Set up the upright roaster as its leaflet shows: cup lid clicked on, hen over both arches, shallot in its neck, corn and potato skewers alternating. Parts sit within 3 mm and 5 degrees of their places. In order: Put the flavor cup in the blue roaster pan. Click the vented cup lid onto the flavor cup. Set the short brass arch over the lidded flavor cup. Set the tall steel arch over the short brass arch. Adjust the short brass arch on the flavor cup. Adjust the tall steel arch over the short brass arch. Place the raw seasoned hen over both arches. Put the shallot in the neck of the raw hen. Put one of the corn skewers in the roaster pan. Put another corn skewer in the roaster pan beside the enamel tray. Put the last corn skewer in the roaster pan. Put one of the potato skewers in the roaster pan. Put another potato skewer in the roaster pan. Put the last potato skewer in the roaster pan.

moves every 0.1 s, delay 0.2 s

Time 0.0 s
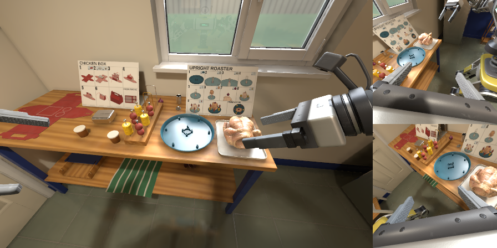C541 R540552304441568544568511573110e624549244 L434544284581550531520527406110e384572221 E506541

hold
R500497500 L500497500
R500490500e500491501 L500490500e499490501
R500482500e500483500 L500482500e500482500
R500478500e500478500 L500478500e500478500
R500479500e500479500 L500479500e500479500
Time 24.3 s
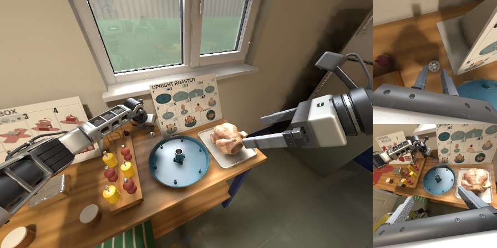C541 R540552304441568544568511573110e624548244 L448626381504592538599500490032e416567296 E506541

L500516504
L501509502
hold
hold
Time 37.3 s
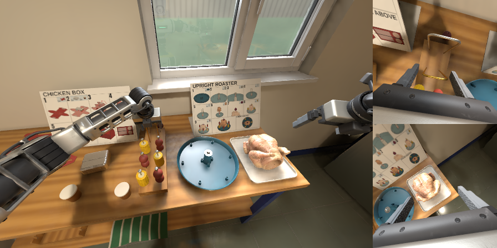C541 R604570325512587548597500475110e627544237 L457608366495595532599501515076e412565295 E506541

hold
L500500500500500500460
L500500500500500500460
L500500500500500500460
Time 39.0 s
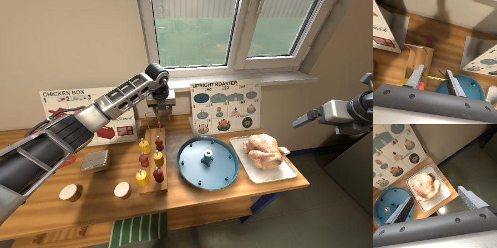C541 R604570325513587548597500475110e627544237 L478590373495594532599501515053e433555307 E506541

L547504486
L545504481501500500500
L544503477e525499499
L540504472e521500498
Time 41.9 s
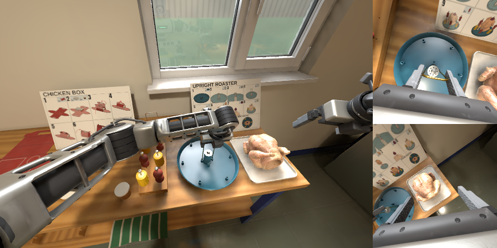C541 R604569325512587548597500475110e627544237 L524609341494594535599500515053e457561304 E506541

L500504501
L499502500499500500500
hold
L500502499499500500500
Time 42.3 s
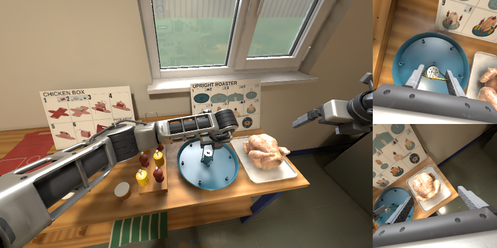C541 R604569325512587548597500475110e627544237 L524610341494593536599500515053e457561304 E506541

hold
L500502499498500500500
hold
L500502499499500500500
hold
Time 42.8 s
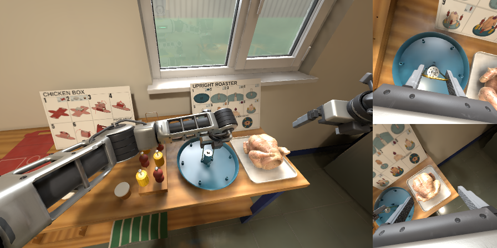C541 R604569325512587548597500475110e627544237 L524610341494594535599500515053e457561304 E506541

L500501499500500500500
L500499498501500500500
L500497498502500501500
L500499498502500501500
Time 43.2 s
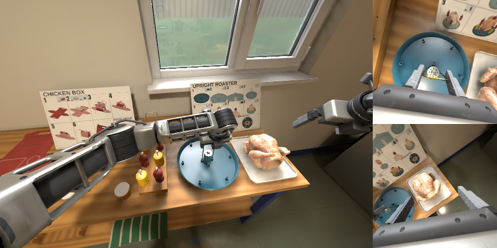C541 R604569325512587548597500475110e627544237 L524610341494593536599500515053e457561304 E506541

L500502499
L500503500
L500502500
L500502500499500500500
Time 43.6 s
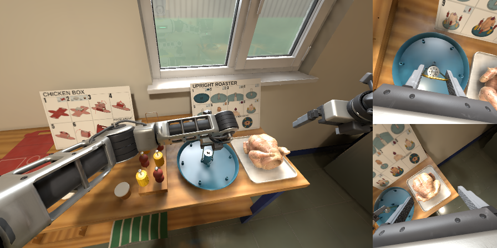C541 R604569325512587548597500475110e627544237 L524610340494592538599501515053e457561304 E506541

L500502500498500500500
hold
hold
L500500500500500500500
hold
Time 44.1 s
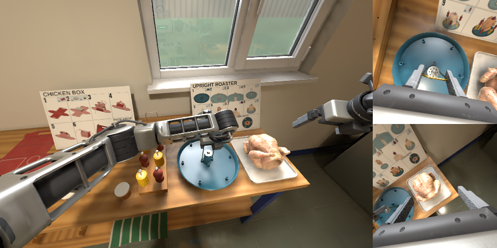C541 R604569325512587548597500475110e627544237 L524610341494593537599501515053e457561304 E506541

hold
hold
L500500500500500500531
hold
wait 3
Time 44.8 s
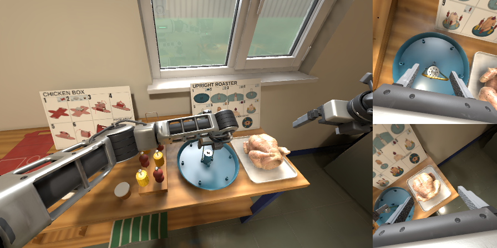C541 R604569325512587548597500475110e627544237 L524610341494593537599500515084e457561304 E506541

L501494497
L501485492499500500500
L501473489
L500464487e498478509
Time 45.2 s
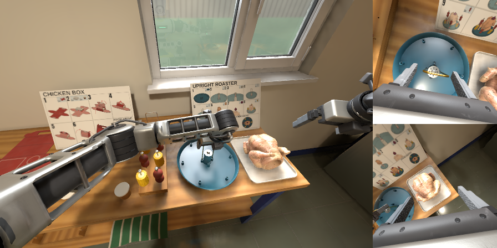C541 R604569325512587548597500475110e627544237 L524608340494593537599501515084e457560304 E506541

L489466497e488476511
L474475511
L464485522500500500500
L461491526
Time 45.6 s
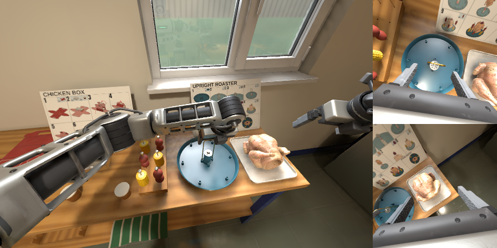C541 R604569325512587548597500475110e627544237 L521594337494593536599501515084e451552308 E506541

L460494528
L460493528
L460494528501500500500
L460494528
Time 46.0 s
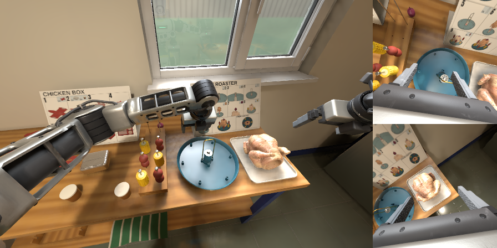C541 R604569325512587548597500475110e627544237 L504590349494593536599500515084e437549309 E506541

L460494528
L460494528
L460494528
L460494528501500500500
